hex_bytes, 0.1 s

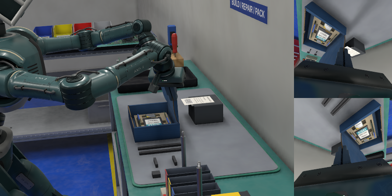R 59 512 1572, 20 85 49, -95 4 32, 2. L 24 514 1861, 31 85 -42, 84 -3 55, 2. Base. Camera 684, -2 31 95, 100 6 0

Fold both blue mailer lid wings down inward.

80B8337FA8937E08ADFFF80C7D68037697E6751FFF800800800
